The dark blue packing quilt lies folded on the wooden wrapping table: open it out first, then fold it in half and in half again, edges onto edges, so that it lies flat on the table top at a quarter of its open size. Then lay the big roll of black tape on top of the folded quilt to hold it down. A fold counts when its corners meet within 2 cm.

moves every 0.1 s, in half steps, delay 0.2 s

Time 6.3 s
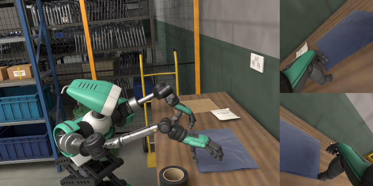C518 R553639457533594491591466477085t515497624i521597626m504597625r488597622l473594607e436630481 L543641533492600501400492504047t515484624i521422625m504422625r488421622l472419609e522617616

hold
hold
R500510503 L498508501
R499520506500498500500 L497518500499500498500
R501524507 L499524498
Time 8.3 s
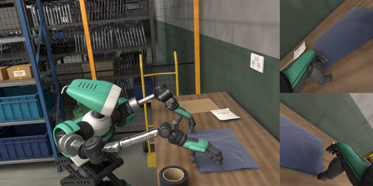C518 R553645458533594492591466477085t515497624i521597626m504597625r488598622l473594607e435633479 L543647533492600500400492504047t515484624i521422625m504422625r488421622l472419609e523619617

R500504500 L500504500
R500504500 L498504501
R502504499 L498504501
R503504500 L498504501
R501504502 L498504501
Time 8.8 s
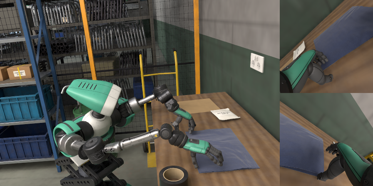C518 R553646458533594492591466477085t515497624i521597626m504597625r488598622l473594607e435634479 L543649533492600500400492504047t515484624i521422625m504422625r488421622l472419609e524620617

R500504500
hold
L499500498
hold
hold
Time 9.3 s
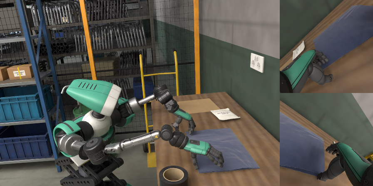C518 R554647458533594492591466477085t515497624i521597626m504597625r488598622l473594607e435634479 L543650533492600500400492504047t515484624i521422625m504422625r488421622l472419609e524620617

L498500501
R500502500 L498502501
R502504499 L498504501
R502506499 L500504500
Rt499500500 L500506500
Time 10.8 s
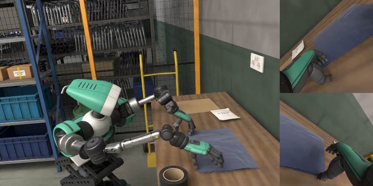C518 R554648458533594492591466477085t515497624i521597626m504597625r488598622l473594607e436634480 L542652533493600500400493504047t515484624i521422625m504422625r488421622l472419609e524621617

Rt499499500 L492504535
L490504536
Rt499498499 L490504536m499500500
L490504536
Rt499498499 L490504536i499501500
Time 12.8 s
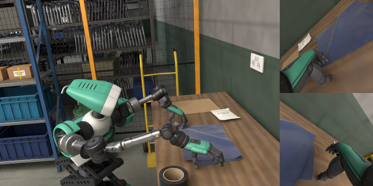C518 R554646458532594492591467477087t514495624i521597626m504597625r488598622l473594607e437633481 L536652554493600500400493504046t515484624i521423625m504423626r488421622l472419609e522626637

R508504535 Lm500499500
R504514525 Li500498500
R500520513
R501516504
R501506502 Lm500499500
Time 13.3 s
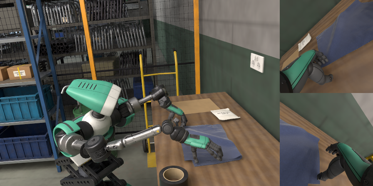C518 R556646466533594492591466477085t515496624i521597626m504597625r488598622l473594607e437633481 L536652554493600500400493504047t515484624i521423626m504422626r488421622l472419609e522626637

Li500498500m500499499
hold
Rt501498500i500501500m500501500r500501500l500504498
R503506500
R503508500i500501500 Lm500500501
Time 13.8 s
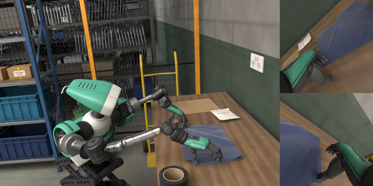C518 R555647467533594492591466477085t515497624i521597626m504597625r488598622l473594607e436634480 L536652554493600500400493504047t515484624i521422626m504421625r488421622l472419609e522626637

hold
R503510497t501498500 Li500498500
R501510489t501497500
R501510479 Lm500501500
R499512470t500497499
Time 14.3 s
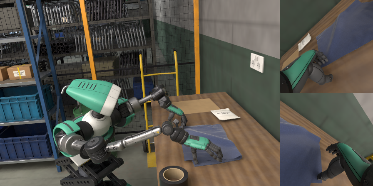C518 R556647467533594492591467477086t514497625i521598626m504598625r488599622l473595607e437634481 L536652554493600500400493504048t515484624i521422625m504421626r488421622l472419609e522626637

R498512468 Li499498500
R497510467t494499499
R498510466497500500500t491500499
R498510466t489501499
R497510467t488501500
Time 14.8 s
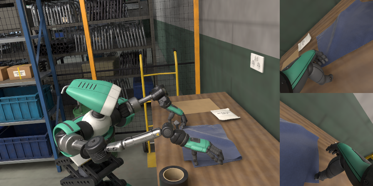C518 R555647462532594493591467477089t523494624i521598626m504598625r488599622l473595607e437634481 L536652555493600500400493504048t515484624i521421625m504422626r488421622l472419609e522626637

R498510478t491501500
Rt493501500
Lm500499500
Li501500500
Rt498500500
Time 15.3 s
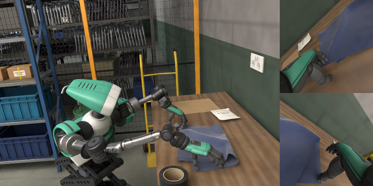C518 R554647456532594492591467477088t513495624i521598626m504598625r488599622l473596607e437634481 L536652555493600500400493504048t515484624i520420625m504422625r488421622l472419609e522626637

Rt499500500 Li500501500
R500500497500500500500l499503499 L502496499
R498474507t501500500 L502478499
R494450525501500502500t502504500i500497500m500496500r500496500l499495502 L503460503
R485448561502498506500t503509500i500491500m500490500r500491500l500489503 L503452516
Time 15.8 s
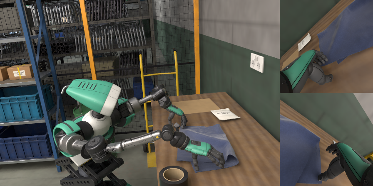C518 R554647456531595492592467477087t512496624i521598626m504598625r488599622l473596607e437634482 L536652555493600500400493504048t515484624i521421625m504421625r488421622l472419609e522626637

R483466591500496510500t503512500i500489500m500488500r500488500l500490503 L508458535500500497500
R486482601501494514500t502512500i500490500m500488500r500488500l500492501 L514470553
R490492606504494517500t501511500i500490500m500489500r500488500l500494500e508478519 L521480568500500497500
R491494607504492517500t500504500i500496500m500495500r500495500e513478526 L524486578499500496500
R493492606503490516500t500504500i500496500m500496500r500496500l500497500e518482532 L524488584501500494500
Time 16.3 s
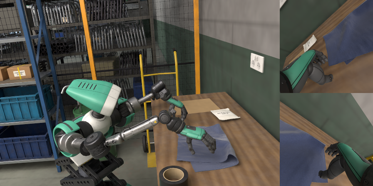C518 R551638474525597493594474479064t515507624i521587626m504586625r488587622l472586609e437629482 L538642561494600500400494504048t515484624i521421625m504421625r488421622l472419609e520625641

R496496606504492515500t500501500i500499500m500499500e523482538 L522490585
R496496606504492515500t501509499i500495499m500497499r500498500e525478544 L522490585500500497500
R497496608503492513500t500502500i500497500m500499500e520468548 L522490585500500497500
R497496608502492512500t500507500i500496500m500497500e515460554 L522490585e482520525
R498496607503494510500t500497500i500500501m500501500e514462558 L520488582500500497500e469530541
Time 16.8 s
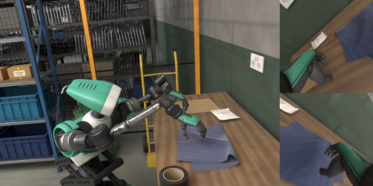C518 R549637503511599498598489485050t515515624i521580626m504579625r488579622l472581609e442623491 L545638583498600500400498504048t515484624i521421625m504421625r488421622l472419609e513633658

R498498607503496507500t500498500i500501500m500501500e516476559 L515488580e466526540
R498500607501496504500i500501500e518488555 L512484575
R500508605500498503500e518496555 L510482567
R502520601e513500548 L506480559
R501496463e493502482 L500498500
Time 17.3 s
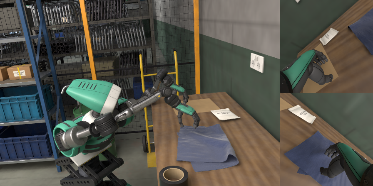C518 R548637532502600500600498491047t515516624i521578626m504578625r488579622l472581609e446615506 L550635605499600500400499504048t515484624i521421625m504421625r488421622l472419609e505641668

R499482419 Le498500501
hold
L500502500500500500500
R503496503499500498500
R497490503e502504499 L497492503
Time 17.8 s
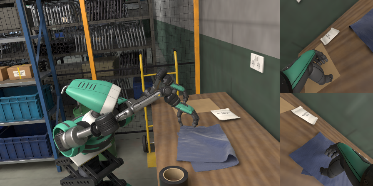C518 R547638533501600500600499491047t515516624i521578626m504579625r488579622l472581609e447616507 L550635605499600500400499504048t515484624i521421625m504421625r488421622l472419609e505641669

R494474502499500498500e511518504 L496478501499500498500e492478506
R495460504e515522519 L496462501e488458510
R497462503e512514531 L497460503e488448510
R499480498e512516534 L500476500e491458508
R503502495500500503500e514526527 L505496496501500502500e492476506
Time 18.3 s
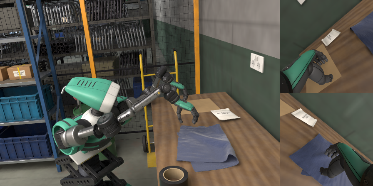C518 R548633534503600499600497491047t515516624i521578626m504579625r488579622l472581609e449618509 L550631606500600499400500504048t515484624i521421625m504421625r488421622l472419609e504636669

R505514493e511524517 L505506496e497492503
Re507510505 L503504497e500500500
R500496500500500500500 Le500500500
hold
L501496502
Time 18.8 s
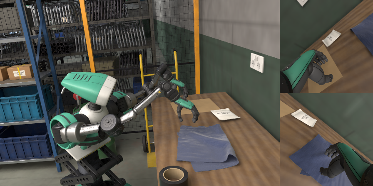C518 R548630533502600500600498491047t515516624i521578626m504579625r488579622l472581609e451623515 L550628606499600500400499504048t515484624i521421625m504421625r488421622l472419609e502630671

R499506508 L517496499500504500500
R499514518e497504493 L537492496500508500500
R499520531500500497500e498506488 L555490495500512500500
R499522540e499504493 L565486494500514500500
R498526548e500500500 L570486495502516499500
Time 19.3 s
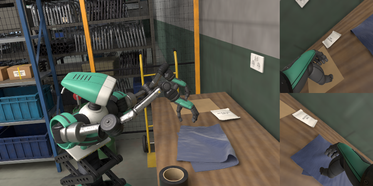C518 R548631535502600500600498491047t515516624i521578626m504579625r488579622l472581609e451623515 L554627605499600500400499507048t515484624i521421625m504421625r488421622l472419609e503629670

R499528552e497494503 L570488495500516497500
R498530555e501490507 L569488496499516498500
R499530557e501490514 L566490499499516498500
R503528554e499490518 L557492498500514497500
R502522547e499488518 L546494499500510497500
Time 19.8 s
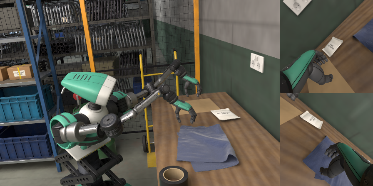C518 R547639548503600500600497491047t515516624i521578626m504579625r488579622l472581609e450622514 L573623604499600500402499521048t515484624i521421625m504421625r488421622l472419609e509627663

R498512527 L524496501499506498500
R499502508
R500498500
L499498498502500499500
hold
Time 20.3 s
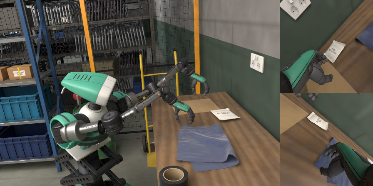C518 R548644558503600500600497491047t515516624i521578626m504579625r488579622l472581609e451620518 L583622604500600499405500530048t515484624i521421625m504421625r488421622l472419609e512626658

R499500498499500498500
R499506498
R500514497e498500491
R499520496e498498488
R498522494e496500485
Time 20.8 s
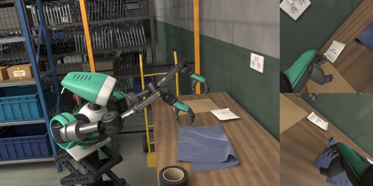C518 R548645558503600499600497491047t515516624i521578626m504579625r488579622l472581609e451620518 L583622603500600500405500530048t515484624i521421625m504421625r488421622l472419609e512626658

R498520494e497502487
R497518497e498500491
R499512498
hold
L498500501
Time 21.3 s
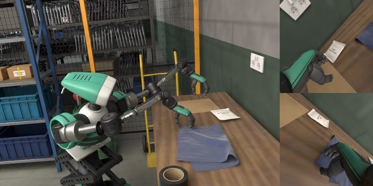C518 R548651556503600499600497491047t515516624i521578626m504579625r488579622l472581609e450621515 L582622603500600500405500530048t515484624i521421625m504421625r488421622l472419609e512626658

hold
hold
R500500500
R500504500
R500508500
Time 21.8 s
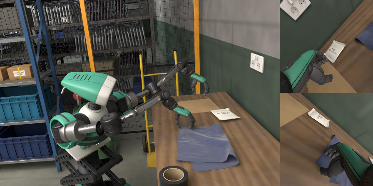C518 R548651556503600500600497491047t515516624i521578626m504579625r488579622l472581609e450620515 L582622603500600500405500530048t515484624i521421625m504421625r488421622l472419609e512625658

R500508500
R500506500
R500508500
hold
Rt500499501
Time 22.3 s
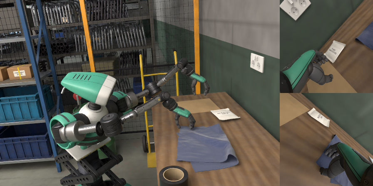C518 R548652556503600499600497491047t515516624i521578626m504578625r488579622l472581609e450621514 L582622603500600500405500530048t515484624i521421625m504421625r488421622l472419609e512625658

hold
hold
hold
R500508500t500498500
R500506500m499500501
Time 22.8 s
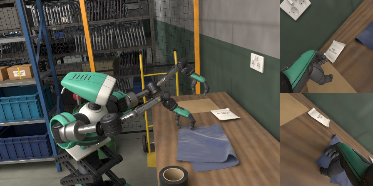C518 R548652556503600500600497491047t515516625i521578626m504578625r488579622l472581609e450621515 L582622603500600500405500530048t515484624i521421625m504421625r488421622l472419609e512625658

R497506500498500501500t499500500i500499500m500500501r500496500l500496500
R496506501t500506499i500496499m500499500r500494500l500494500
R493506501500500500500t501513498i500492499m500497499
R493506501t502523495i500488498m500494499l500497500
R493506501t502521495i500489498m500494499r500498500l500498500
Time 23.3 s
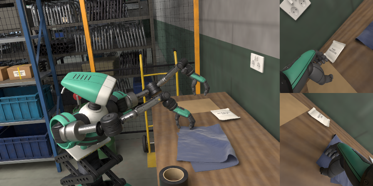C518 R547652556502600499600497491046t515517624i521577626m504578625r488576622l472577609e450621515 L582622604500600500405500530048t515484624i521421625m504421625r488421622l472419609e512625658

R491506502500500500500t502522493i500486497m500492499r500496500l500496500
R491504502t501514496i500488498m500492499r500494500l500494500
R491504502500500500500t501510497i500490498m500493499r500494500l500494500
R493506501500500497500t500507499i500492499m500495500r500494500l500494500
R493506501t500507498i500491498m500495500r500495500l500495500
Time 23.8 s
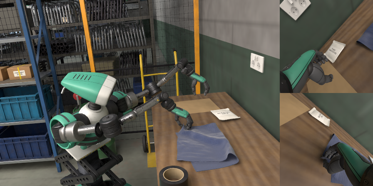C518 R546653556503600499600497491008t517543618i521563623m504569623r488571622l472572609e450621512 L582622603500600500405500530048t515484624i521421625m504421625r488421622l472419609e512625658

R491508502t500508497i499490498m500496500r500495500l500496500
R491508502500500500500t500510496i499489497m500495499r500495500l500496500
R490508500499500498500i499488497l500496500
R490510500500500497500t501511495m500495499r500497500
R493510501500500497500t501512495i500487496r500498500l500498500
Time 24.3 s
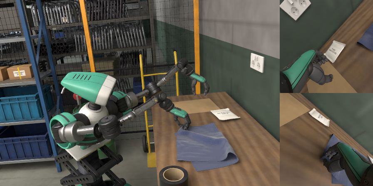C518 R544653557506600499599494491001t517546619i521561624m504562623r488562622l472564609e449622509 L582622603500600500405500530048t515484624i521421625m504421625r488421622l472419609e512625658

R494510499m500495499r500498500l500498500
R496508501t501513495i500487496m501495499r500498500
Rt501513494m501494498
R498510501i499486495l500499500
Rt501514494i499485495m500493498r500499500l500498500
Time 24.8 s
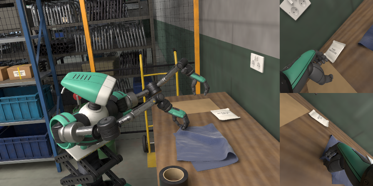C518 R542653557509600499599491490000t517546620i521560625m504561624r488558622l472560609e448622506 L582622603500600500405500530048t515484624i521421625m504421625r488421622l472419609e512625658

hold
Rr500499500
Rt501515493i500484494r500498500l500499500
R497498500 L496500495
R498474494498498501500e493464501 L488500489
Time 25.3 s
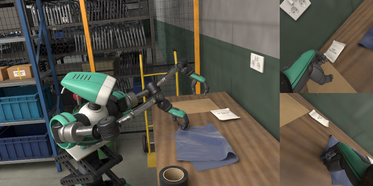C518 R542652557509600499599491491000t517546620i520560625m504560625r488556622l472557609e448622506 L582622604500600500405500530048t515484624i521421625m504421625r488421622l472419609e512625658

R500444487m500493497e485434504 L478500479
R500418477e481426508 L464498468500498500500
R503414469502502496500l500499500e481442505 L450500460500494500500
R512420457501504492500e483450504 L442508457500488500500
R520430445500504490500t501516493e483466498 L437516453498482501500
